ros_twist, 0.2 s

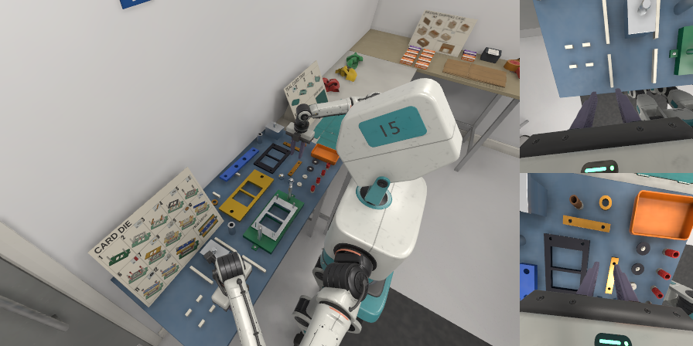R 452 -370 942, 0 0 -100, -100 4 0, 35. L 311 385 1001, 0 0 -100, 0 -100 0, 44. Base. Camera 126 569 1896, 33 -57 -75, -86 -51 2

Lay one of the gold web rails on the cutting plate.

right_twist: {linear: {x: -0.073, y: 0.069, z: -0.034}, angular: {x: 0.03, y: 0.02, z: -0.04}}
right_gripper: {position: 0.035}
left_twist: {linear: {x: 0.000, y: 0.000, z: 0.000}, angular: {x: 0.00, y: 0.00, z: 0.00}}
left_gripper: {position: 0.044}
cmd_vel: {linear: {x: 0.000, y: 0.000}, angular: {z: 0.00}}
